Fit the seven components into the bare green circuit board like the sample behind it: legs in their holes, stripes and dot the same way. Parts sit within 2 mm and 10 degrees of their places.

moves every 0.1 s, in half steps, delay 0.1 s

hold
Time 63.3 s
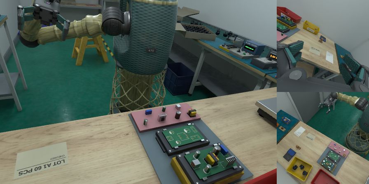C534 R427542387524533409410472466112e343593508

R502498500
hold
R506498499
R508498498502500500500
R511498495
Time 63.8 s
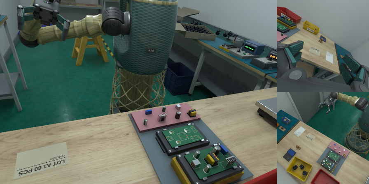C534 R427542387524533409410473466112e343592508

R515498494502498500500
R517496494504498499500
R519496493
R522496490504498501500e492458486
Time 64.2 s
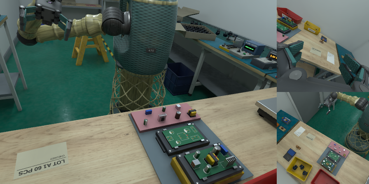C534 R431541385525535410410474465112e342587505

R526496489506498500500
R528496489506498499500
R530496488506500499500
R532496488508500498500
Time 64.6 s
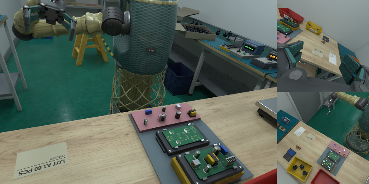C534 R436541383526539412410476463112e340577500

R538496486508498498500
R540498488508498498500
R542500487508498500500
R544502487510498499500
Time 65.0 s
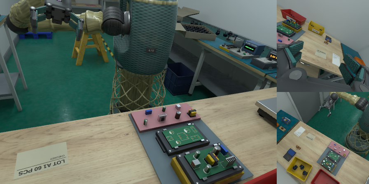C534 R445541380528544415410480460112e340564493

R548502486510498499500
R552504485510500499500
R552506487510500499500
R554508486510500499500
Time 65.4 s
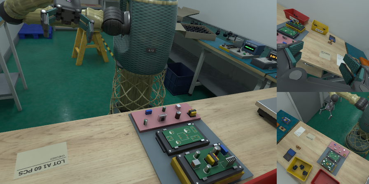C534 R454541377528550418410483459112e342548484

R557510487510500498500e519436452
R559512489512500499500
R562516490512498499500
R562514490510500499500
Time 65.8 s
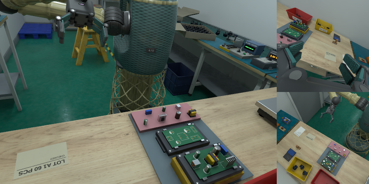C534 R466544374529556422410487458112e346534473

R562518492512500499500
R563522494513500501500
R563524494513502501500
R563524496510502499500
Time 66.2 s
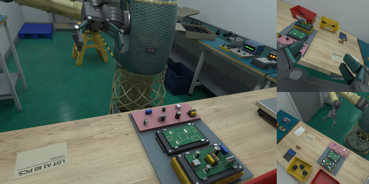C534 R481549372528564428410492457112e355519461

R564526498510500499500
R562528501513500501500
R563528502513502501500
R563530502511502501500
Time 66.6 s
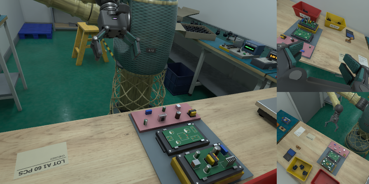C534 R493554372527569433410495458112e366508450

R559532505511502501500
R555532506511502501500e557456456
R553532507509502502500e557458458
R554532509508502500500e558464460
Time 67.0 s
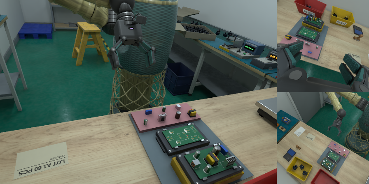C534 R507562373525575438409497459112e378498440

R552532511508504500500
R546532511509504502500
R544530511509502502500
R542528512509502502500e550478469
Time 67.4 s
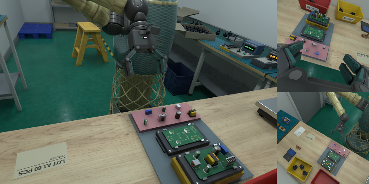C534 R516568375523578442408499462112e390493431

R538528513506502500500e551478472
R536528511504502501500e545482476
R532526510504502501500e542486477
R530522511506502500500
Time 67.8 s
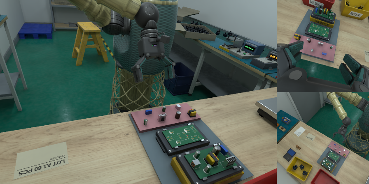C534 R524575377521581445407500463112e401489425

R526518512504500501500
R523518509504500501500
R518516508504502501500
R516514506e525490492
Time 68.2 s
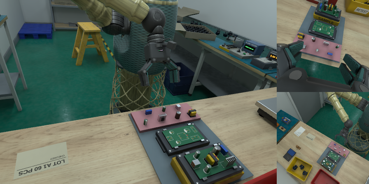C534 R530579379520583448407500464112e407487422

R512510507
R507506504500500502500
R504504501
R502502501502500500500
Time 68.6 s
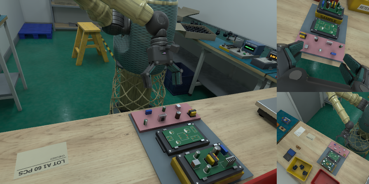C534 R532581380519584449406500465112e411486421

hold
R500498500
hold
hold
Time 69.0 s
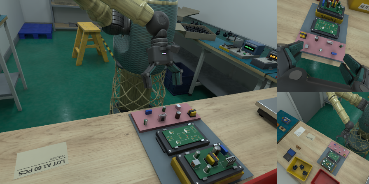C534 R532581380519584449406500465112e410486421

hold
R500500502
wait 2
R504492501500508500500
R506486500500518500500
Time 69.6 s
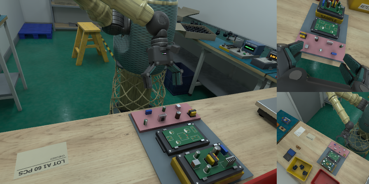C534 R532580380518584449405501469112e411486421

R517486502498538500500
R525494502499558502471
R533502500499574502500
R535508499499582502460
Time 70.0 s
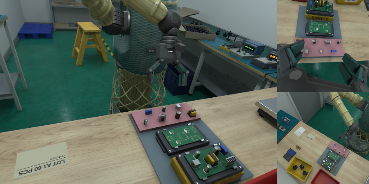C534 R537579380493584446401500513076e431477417

R535514499499586502460
R534518497499586502465
R534524497499586502500e625510474
R532528496498582500500
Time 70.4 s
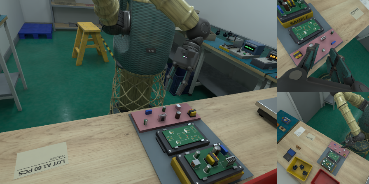C534 R545584380461583461429500570034e461475412

R526528495498572500500
R522528496499560502500
R516526498500542500500
R510524499500524500500
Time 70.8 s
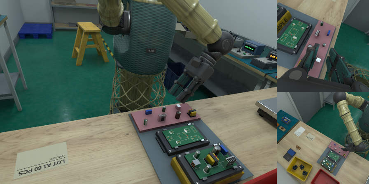C534 R549589379449583477459500591034e476480408

R502520500500512500500
R500516500
R500512500
R500508500
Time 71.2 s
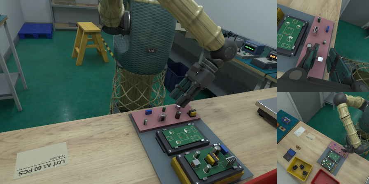C534 R549593379447583480464500593034e478482407

hold
hold
hold
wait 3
R500504500
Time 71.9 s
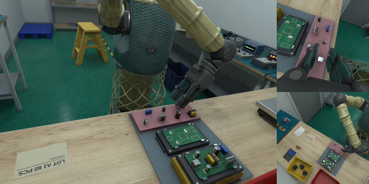C534 R549593379447583480464500593034e478483407

R502508500
R502512500
R500512500
R500510500
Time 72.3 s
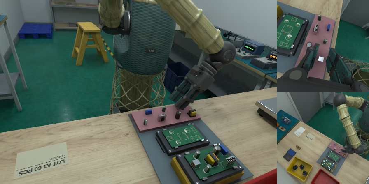C534 R549596379447583480464500593034e479484406

R500508500
hold
hold
R500500500500500500492
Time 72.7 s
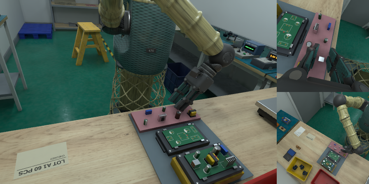C534 R549597379447583480464500593034e479484406

hold
hold
hold
R500500502500500500474
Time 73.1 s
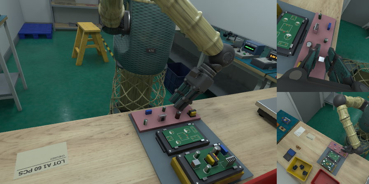C534 R549597379447583480464500593026e479484406

hold
hold
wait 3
R500490498
R499478496500496500500e486494503
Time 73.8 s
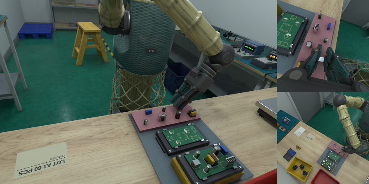C534 R549597379447583480464500593016e479484406

R496466485500482500500
R493462471500468500500
R487464458500454500500
R484472446498442499500
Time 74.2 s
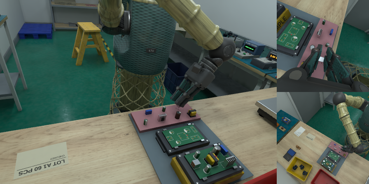C534 R548589373453583469445499583016e472481408

R483480440498436499500
R483484440500434500500
R482490439500434500500
R482494437500434498500
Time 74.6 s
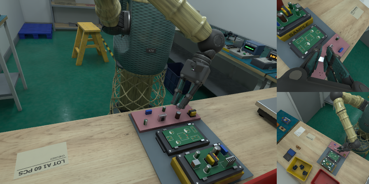C534 R544585362470583453415499553016e456480409

R480496437500434498500
R480498437500434498500
R482502437498434499500
R482506439498436499500
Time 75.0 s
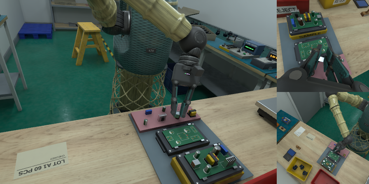C534 R540585346499583444400499501016e436486409

R484510446500444498500
R487512456500456498500
R492514469500470500500
R495516481500480500500
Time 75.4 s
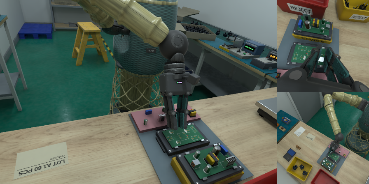C534 R537587337517582446405500470016e423494409

R498516492
R500516498
R502512501
R502508501
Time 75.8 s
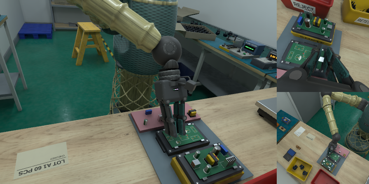C534 R536590335520582447407500464016e422496408

hold
hold
R500500500
hold
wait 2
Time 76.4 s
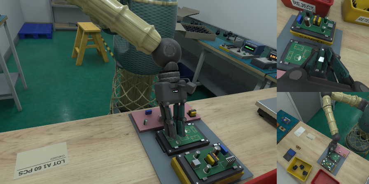C534 R536591335520582447407500464016e422497407

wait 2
R500506500
R500510500
R500510500
R500506500
R500506500
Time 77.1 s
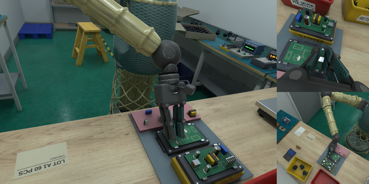C534 R536593335520582447407500464016e422497407

R500506500
R500506500
R500506500
hold
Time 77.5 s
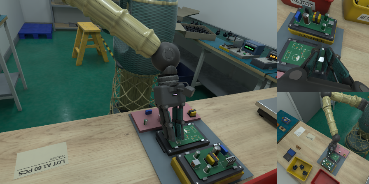C534 R536594335520582447407500464016e423498407

hold
R500504500500500500510
R500504500500500500506
hold
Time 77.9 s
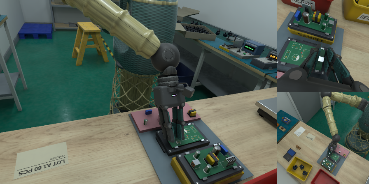C534 R536595335520582447407500464023e423498406

R502498501
hold
hold
hold
R500488500
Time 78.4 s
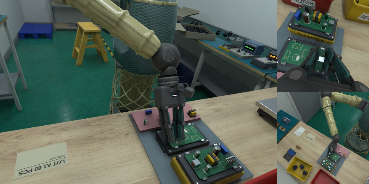C534 R536595335520582447407500464022e423498406

R499474502500498500500
R490458511500486500500
R481450521500474500504
R465458534498458499500
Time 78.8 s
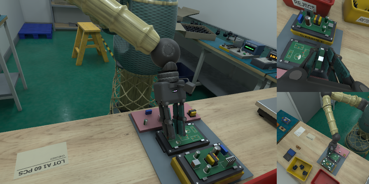C534 R535588337523582448409499458022e417496411

R454476545498442499506e389536543
R450494548500438498500
R452506545500440498500
R462516539500446498500
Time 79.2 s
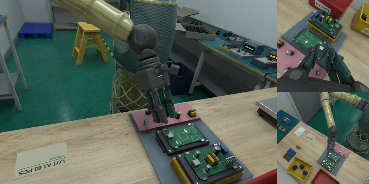C534 R524584347545581463437499422029e395505419

R470522535500454498500
R477524524500468498500
R485524514502480500500
R494522508
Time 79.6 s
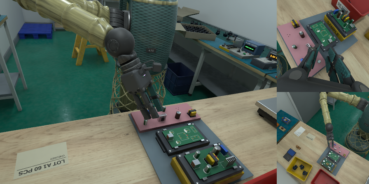C534 R519588352553581474457499410029e385515422

R500518502
R502514501500500500500
R502510500
hold
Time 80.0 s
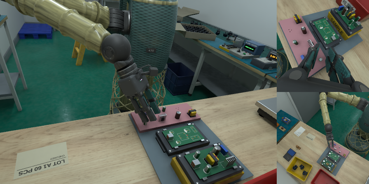C534 R519592353553581476459500409029e385517422

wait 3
R500500500
hold
hold
R500504502
R500510500
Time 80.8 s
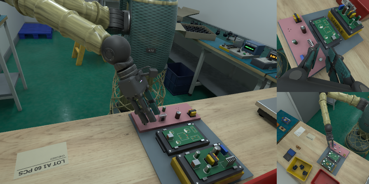C534 R519593353553581476459500409029e385517422

R500514500
R500516500
R500514502
R500510502500500500492
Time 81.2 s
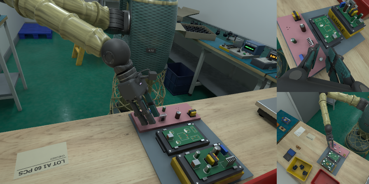C534 R518596353553581476459500409029e385518421

R502506500
hold
hold
R500500502500500500479
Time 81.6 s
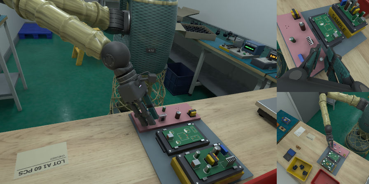C534 R519597353553581476459500409021e385518421

hold
hold
hold
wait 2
R502490500
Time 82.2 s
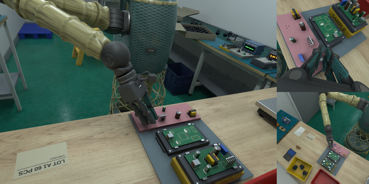C534 R518597353553581476459500409011e385518421

R504478499500506500500
R509470496500522500500
R517470494498540500500
R523474492499550502500e544440493
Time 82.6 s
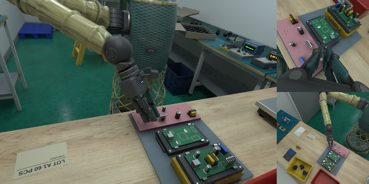C534 R521591352548581465442500419011e388511421

R523480492500554502500e543462483
R522486488500556500500e550470477
R525486485500560498500e565464473
R529486486498566500500e582458466
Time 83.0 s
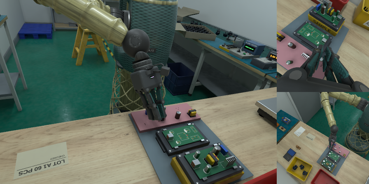C534 R525588349532581451416500445011e400503417

R533486485499572502500
R535490483500576500500
R534496481500576500500
R532498481500574502500
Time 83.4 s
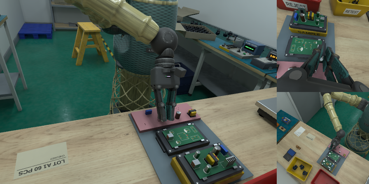C534 R532586346502581441400500496011e423494408

R529500484500566502500
R526504487498554500500
R516512492498538500500
R511516495500524500500
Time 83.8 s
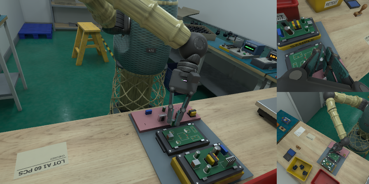C534 R537587342478580445407500538011e443492403

R505516497500512500500
R502514500
R500512500
R500508500
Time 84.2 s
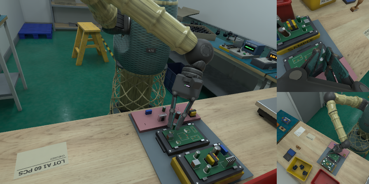C534 R538590342476580446409500541011e446493402

R500504500
hold
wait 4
R500506500
R500512502
